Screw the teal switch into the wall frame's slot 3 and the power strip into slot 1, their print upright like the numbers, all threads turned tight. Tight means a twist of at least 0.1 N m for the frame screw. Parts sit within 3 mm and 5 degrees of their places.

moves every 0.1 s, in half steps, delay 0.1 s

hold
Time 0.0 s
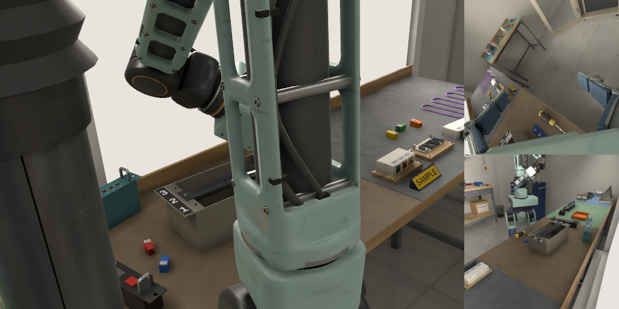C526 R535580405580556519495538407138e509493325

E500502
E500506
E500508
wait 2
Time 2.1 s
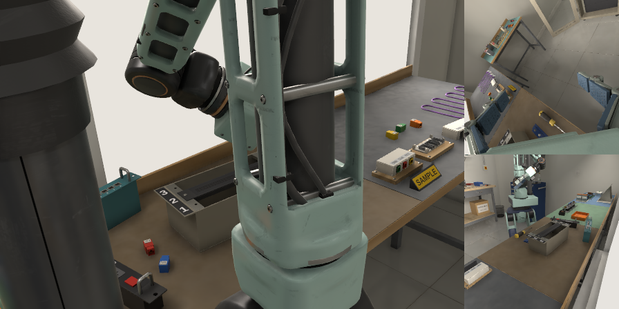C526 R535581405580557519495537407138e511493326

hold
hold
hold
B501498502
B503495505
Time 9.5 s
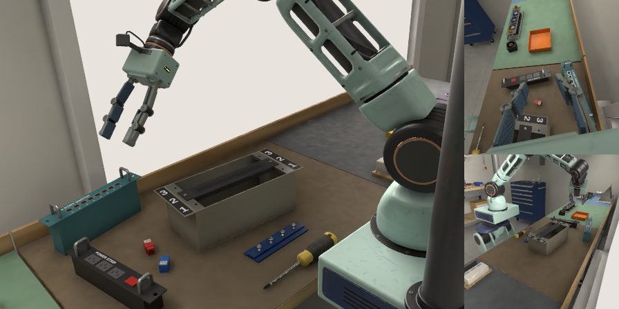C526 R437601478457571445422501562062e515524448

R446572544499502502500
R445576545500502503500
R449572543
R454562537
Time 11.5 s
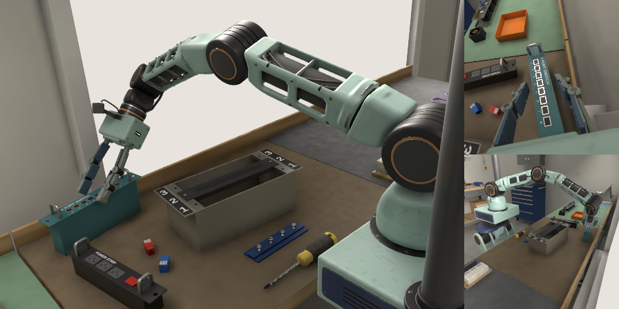C526 R417636487455571445423500563059e502557462

R500500500500502500460
R500500500500500500460
R500500500500498500460
R500500500500500500490e494502495
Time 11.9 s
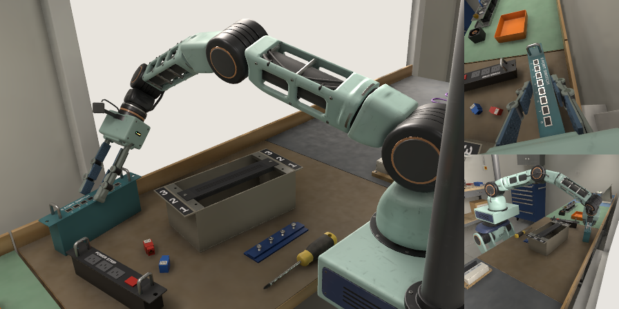C526 R417636487455570446423500564043e502557462

R500500500500500500490
R500500500500500500490
hold
hold
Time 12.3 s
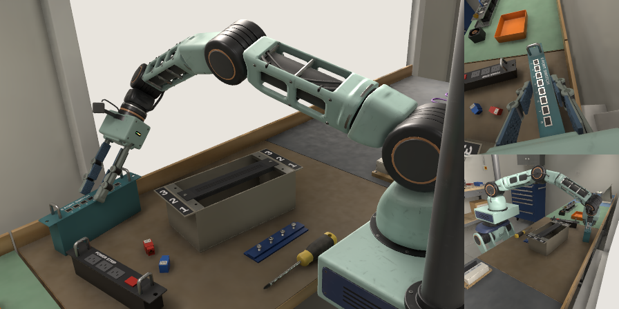C526 R417636487454570446423500564043e501557461

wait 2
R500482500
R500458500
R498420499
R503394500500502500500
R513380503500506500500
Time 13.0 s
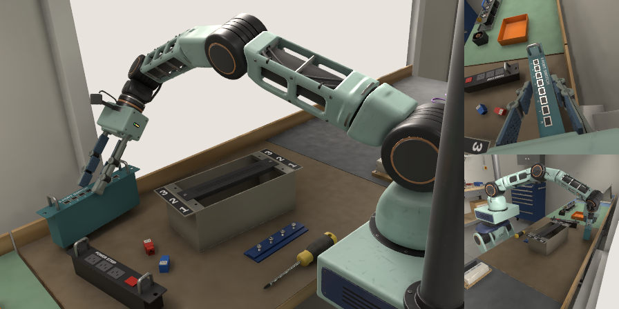C526 R416625487455571446423500564043e503550460

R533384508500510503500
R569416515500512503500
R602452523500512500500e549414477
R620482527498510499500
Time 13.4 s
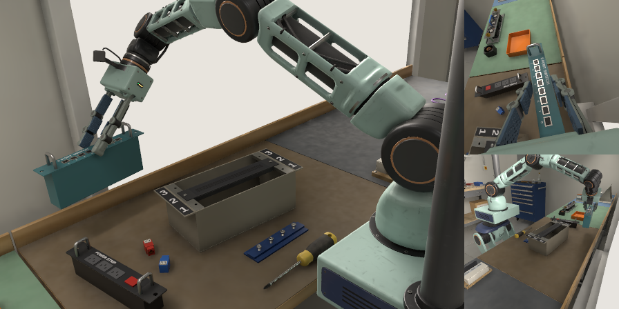C526 R430604490449571451430499571033e513530454

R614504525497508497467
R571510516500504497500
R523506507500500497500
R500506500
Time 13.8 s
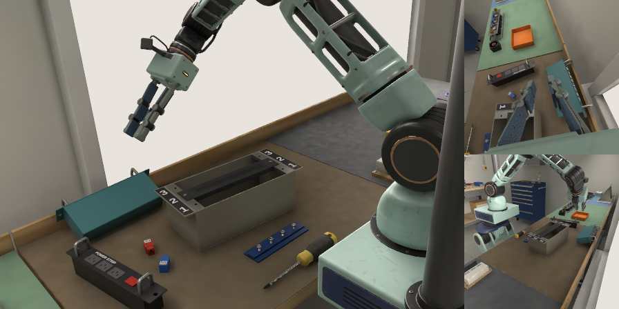C526 R446603493446570453433499574017e520522453

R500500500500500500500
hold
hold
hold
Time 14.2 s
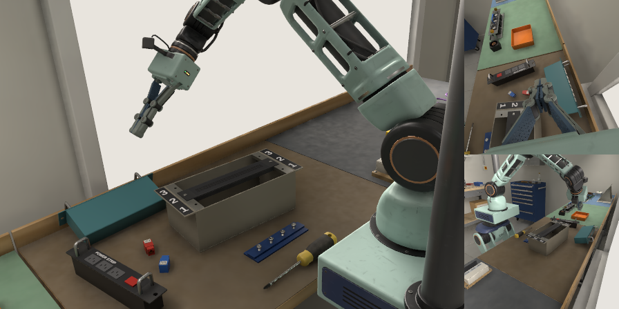C526 R446603493446570453433499574000e520522453

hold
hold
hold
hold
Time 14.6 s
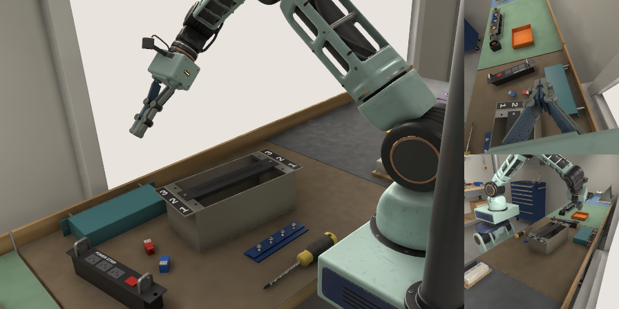C526 R446603493447570453433499574000e520522453

R490522502500500500540
R482546503500502500540
R473566506500502500540
R471576506500502500540
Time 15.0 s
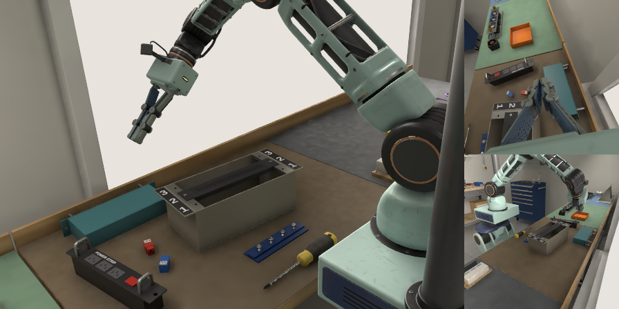C526 R443610494446570453434499575014e517527455

R469580508500502500540
R469582505500502500540
R469580508501504498540
R471578506501504498540
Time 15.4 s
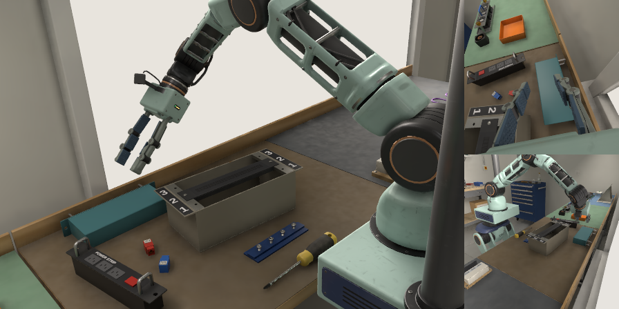C526 R437627495446570453434500575070e511538460

R475562505
R482546503500502500500e482536506
R490524502
hold
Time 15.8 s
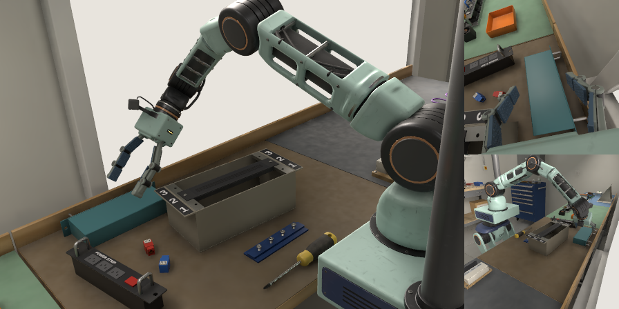C526 R432640496446571454435501576103e507547463

hold
hold
R489518488
R479536479
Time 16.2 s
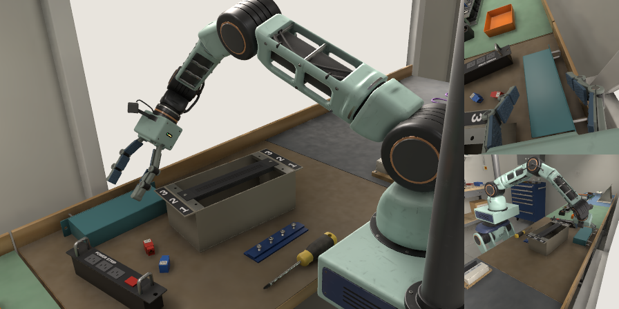C526 R432640496446571454436500577103e507547462

R480546480
R486542488500500500497
R494534495
R498526499
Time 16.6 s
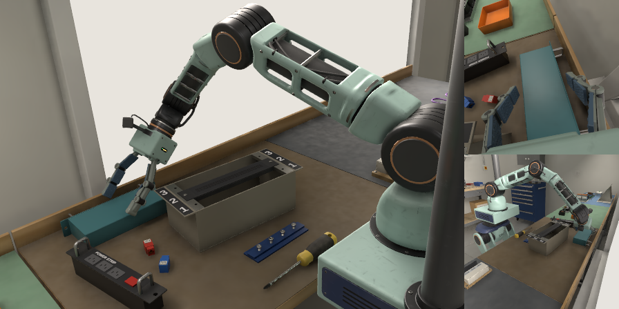C526 R428651493446571454435500576100e504552463

R500514500
R500506500
hold
R500500500500500500460
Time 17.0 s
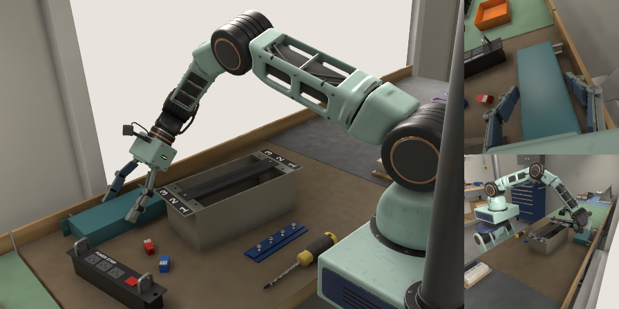C526 R428652493446571454435500576100e504553463

R500500500500500500460
R500500500500500500460
R500500500502500501460
R500500500502500501490
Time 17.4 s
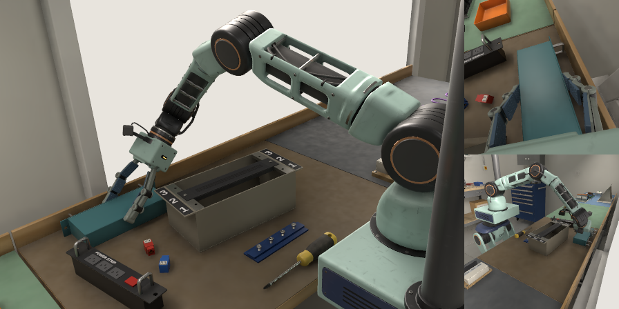C526 R428652492446571454435500576090e504553463

R500500500500500500490
R500500500500500500490
hold
hold
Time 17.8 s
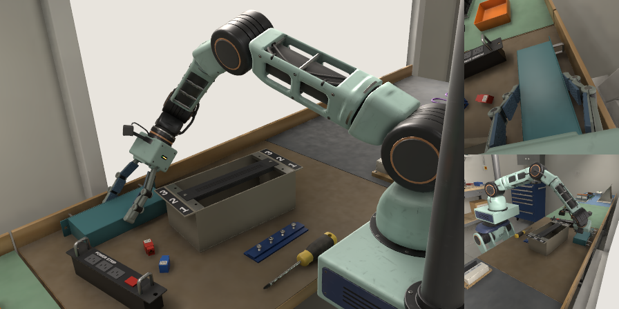C526 R428652492446571454435500576090e504553463

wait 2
R501496498
R503490497
R503472497
R501448498
R500416500
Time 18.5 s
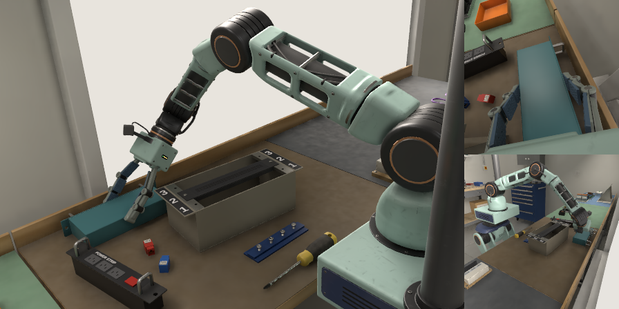C526 R428649492446571454436500576090e505549462

R504392501500502500500e514440475
R516378509500510500500
R535384517500520500500
R571420535499530502500
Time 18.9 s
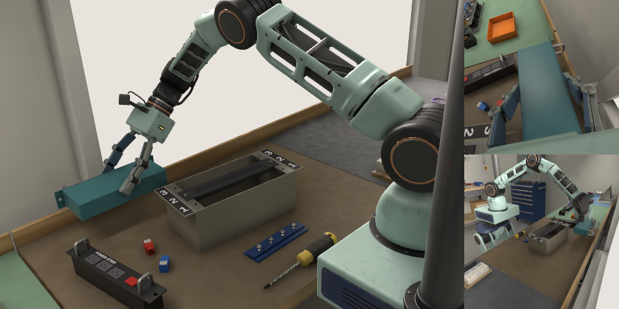C526 R430627493444571458440500580090e511533455

R599460551499536502500
R613486559499538502500
R615494560498540499500e549454492
R618496560500540497500e543462493
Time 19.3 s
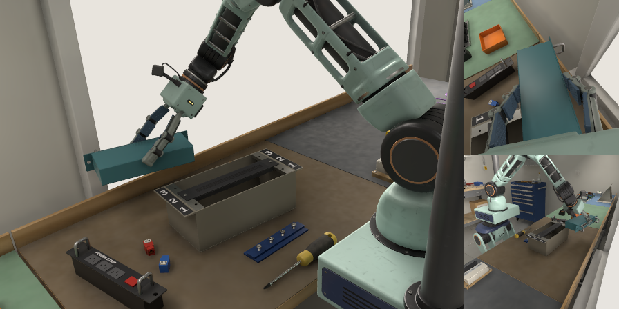C526 R455619505432570478469500595090e524519452

R616496558501538498500e545468497
R618498560500538500500e545474500
R616498558498538499500
R616496558498540499500
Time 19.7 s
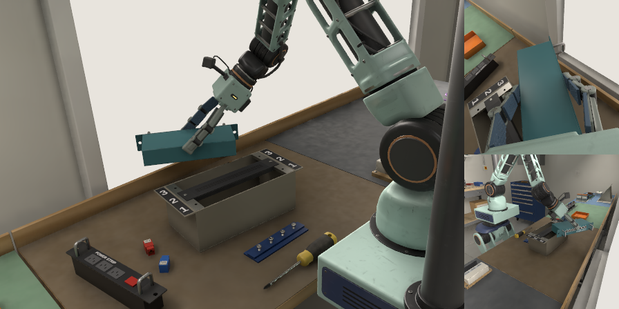C526 R477620516429570496495500600090e534513452

R616496558500540500500
R616496558500540500500
R618496560500540500500
R616496558500538500500e523496510
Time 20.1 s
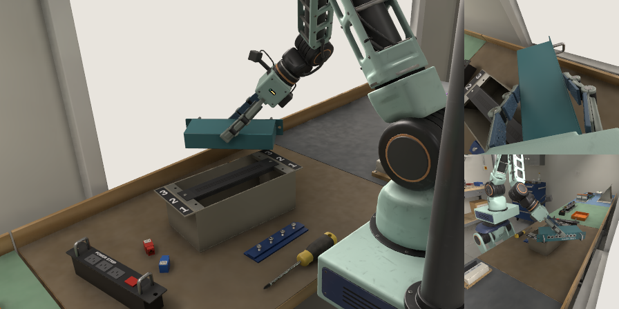C526 R503619529431570518526500597090e542510453

R616498558501538498500
R615498557498540499500
R616502556500542500500
R606526552500540500500
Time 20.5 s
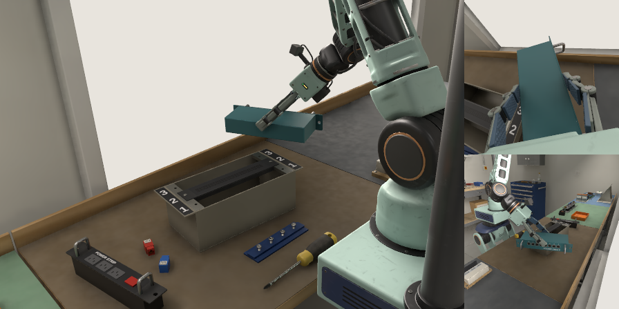C526 R532620543441570540557500582090e547510456

R587558543500538500500
R550584525500530500500e485544551
R520594507501522498500
R500578497
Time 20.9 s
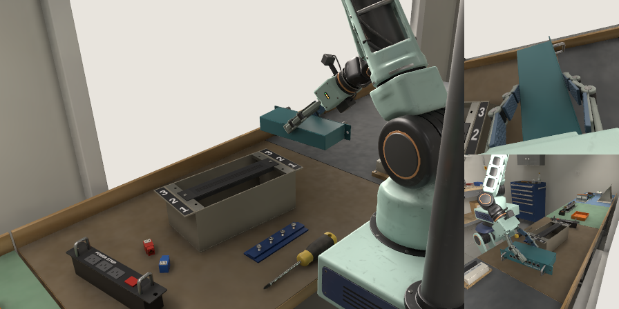C526 R544637549452570553574500567090e545519467

R497550497498502499500
R497522497
hold
hold
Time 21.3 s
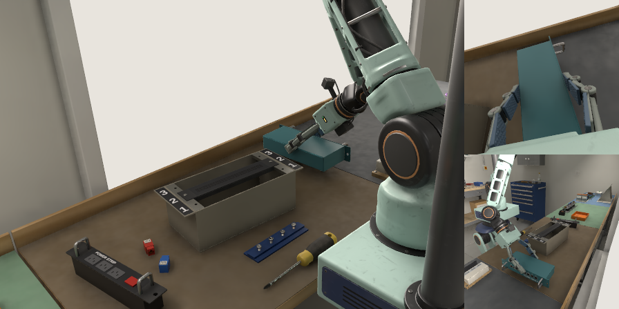C526 R544644549453571553575500566090e544523471

hold
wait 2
R501494498
hold
hold
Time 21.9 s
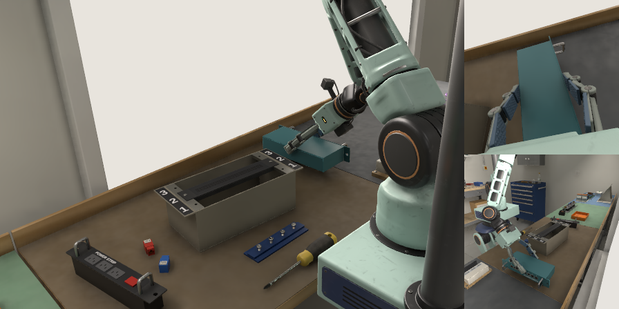C526 R544644549453571553575500566090e544523471

R500496497
hold
hold
R503512500
R504526501
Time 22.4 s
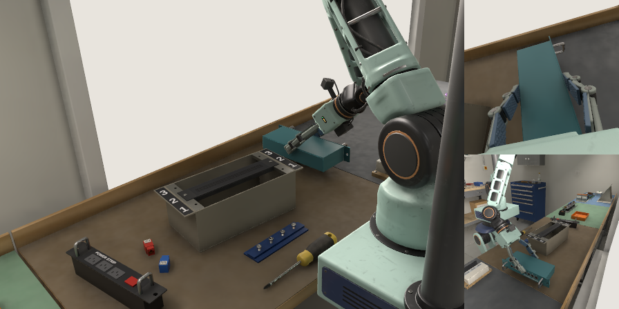C526 R544645549453571553575500566090e544524472

R503530503
R503524503
R503516500
R503512497
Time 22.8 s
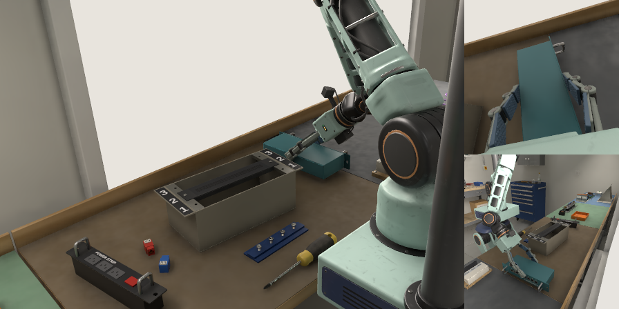C526 R544651550453571553575500566090e544529476

R501502498
R500500500500502500514
hold
R501502496500500500500
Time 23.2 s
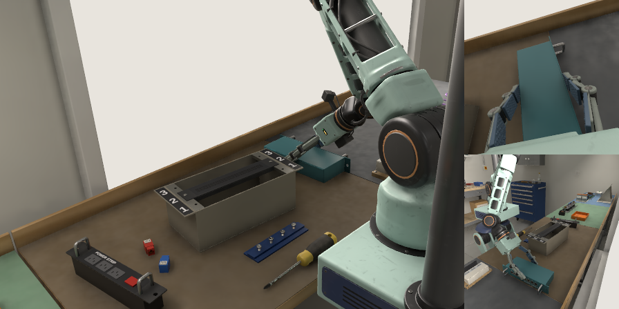C526 R544652550454571553575500566103e544529476

hold
R501500498
R500482500
R503464500498498499493
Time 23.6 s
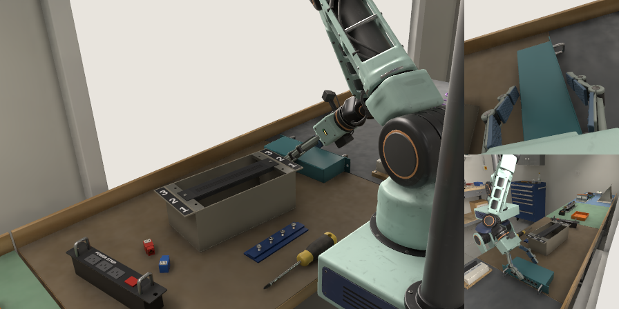C526 R545651550453571553575500566104e544528475

R517458499498484490500
R531462498497468479480
R539474497495452469500e503496497
R542486497495438466483e498514511
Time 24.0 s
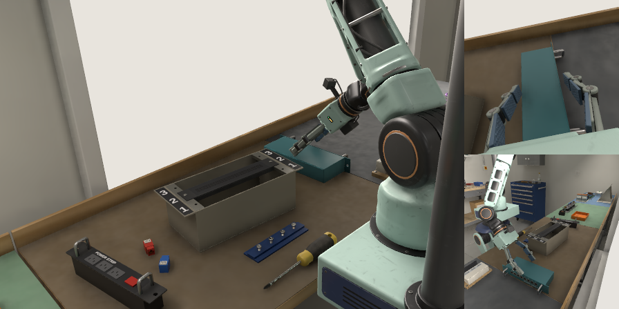C526 R550642549453578541558492581084e546524472

R544496495493432468500
R546500495491430474479
R544500495491428479500
R544500495492426485480
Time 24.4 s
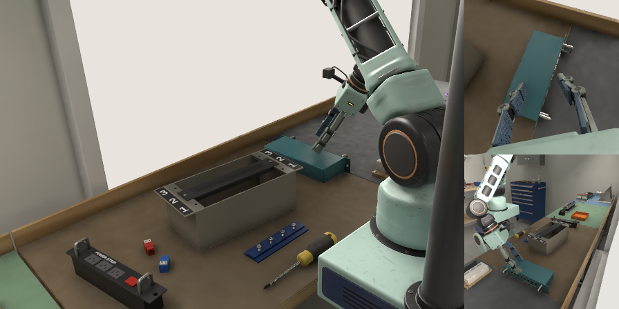C526 R559641549456588516514490598059e549531479

R545500494491426492500
R545500494490426496482e540566548
R542500497489430504500e543572545
R537498497489438506491
